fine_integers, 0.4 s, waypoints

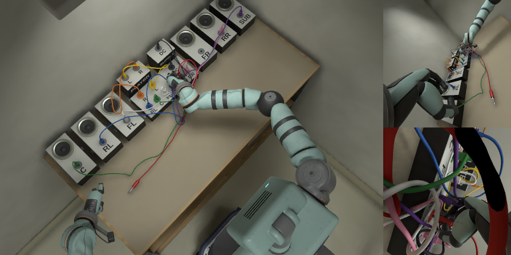R 746 -291 75, 38 -77 -51, 90 43 1, 3, tips 12 27 91, 16 47 92, 6 38 53. L 553 254 232, 17 -20 -97, -64 73 -26, 12, tips 14 -22 90, 14 -57 91, 5 -37 62. Base. Camera 214 192 1421, 23 -24 -94, -73 -69 0
74616,-29111,7485,11690,18406,-6443,264,1196,2722,9052,1583,4735,9218,573,3757,5262,55261,25443,23161,-10645,28355,-3795,1235,1433,-2206,9029,1428,-5718,9135,498,-3683,6233,0,0,0

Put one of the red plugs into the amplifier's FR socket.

74703,-29169,7182,11749,18584,-6393,0,1580,4013,8469,1738,3568,8499,571,3756,5317,55399,25407,23129,-10647,28358,-3775,1206,1428,-2229,9019,1423,-5710,9137,493,-3689,6230,3,-4,0
